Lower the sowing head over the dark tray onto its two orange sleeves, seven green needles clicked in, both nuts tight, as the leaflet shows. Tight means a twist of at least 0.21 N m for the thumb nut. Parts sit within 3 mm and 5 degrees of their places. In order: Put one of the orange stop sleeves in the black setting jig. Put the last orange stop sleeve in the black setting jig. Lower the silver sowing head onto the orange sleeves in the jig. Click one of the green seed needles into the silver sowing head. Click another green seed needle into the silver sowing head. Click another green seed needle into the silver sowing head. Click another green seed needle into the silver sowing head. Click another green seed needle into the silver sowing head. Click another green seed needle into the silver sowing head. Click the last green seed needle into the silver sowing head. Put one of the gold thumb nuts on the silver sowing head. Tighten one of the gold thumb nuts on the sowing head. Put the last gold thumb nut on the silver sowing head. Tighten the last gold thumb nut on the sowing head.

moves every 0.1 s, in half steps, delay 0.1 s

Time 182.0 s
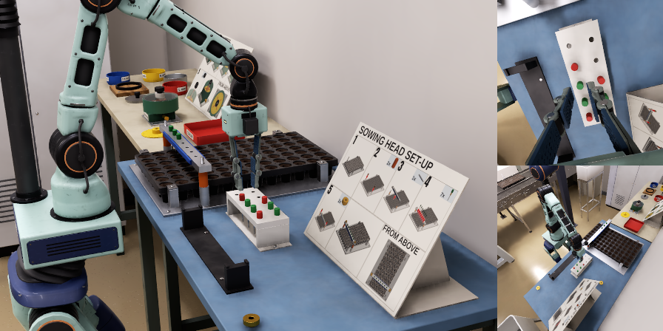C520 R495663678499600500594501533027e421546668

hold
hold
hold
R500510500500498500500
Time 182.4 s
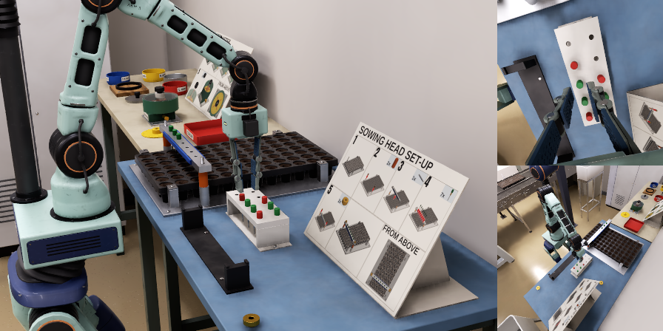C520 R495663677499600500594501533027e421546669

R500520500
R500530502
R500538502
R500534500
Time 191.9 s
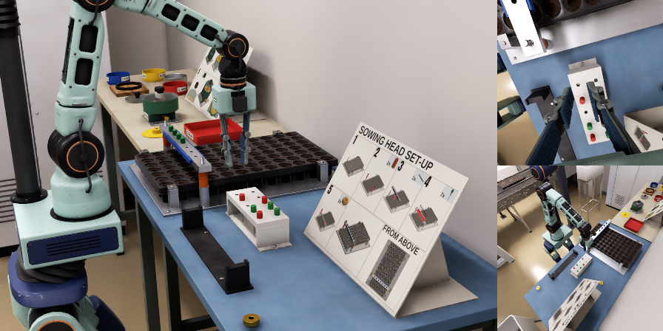C520 R491656695499600501594500534027e417545669

R528518401
R527520413
R526524423
R516524448
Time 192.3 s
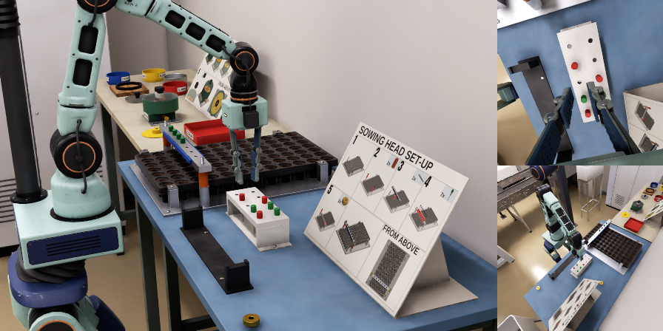C520 R497660674499600501594501534027e421546666

R510520471
R503512488
hold
R500500500
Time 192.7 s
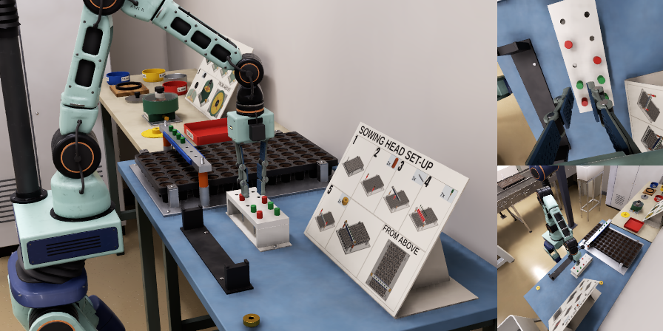C520 R498663668499600500594501534027e424547666

hold
R500502500
R500508500
R500518500
R500532500
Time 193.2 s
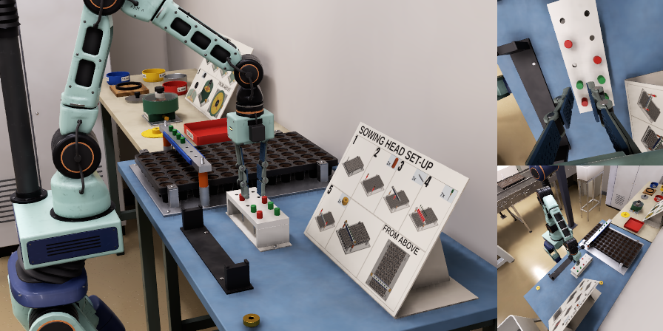C520 R498664668499600500594501534027e424547666

R500540498
R500532500
R500522500
R498512500
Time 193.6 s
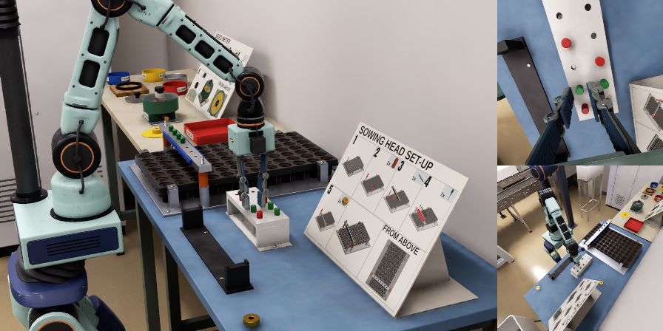C520 R498672668499600500594501534027e429548667

hold
hold
hold
R500500500500500500473
hold
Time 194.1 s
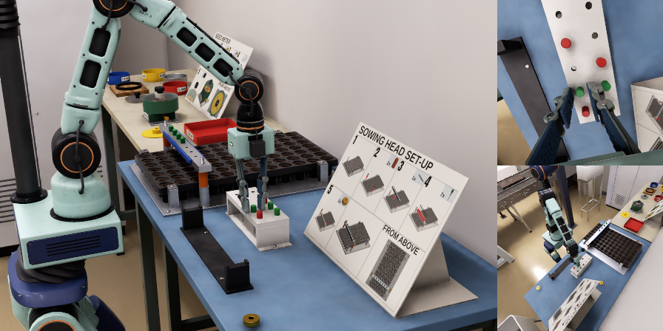C520 R498673668499600500594501534027e429548667

hold
hold
hold
hold
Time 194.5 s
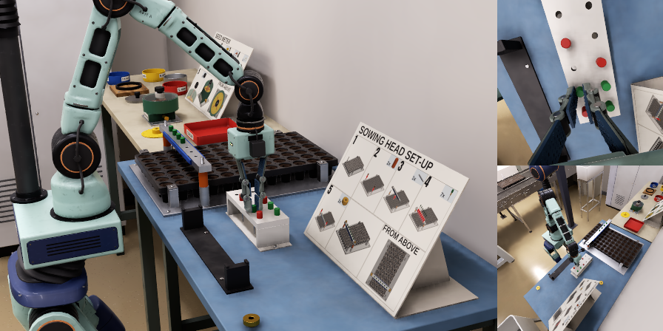C520 R498673668499600500594501534013e429548667

hold
hold
R500486500
R500470500
R500450500
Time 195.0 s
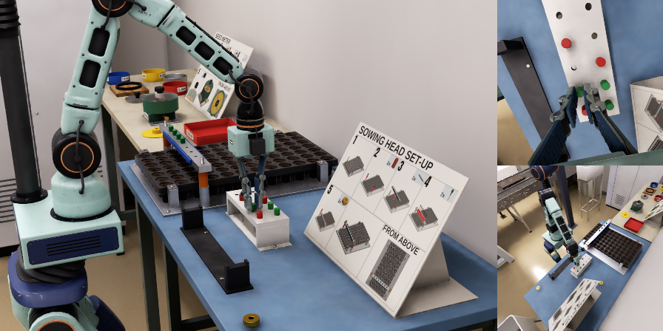C520 R498670668500600500594500534013e427548667

R500436500
R498432502
R497432510
R490440535
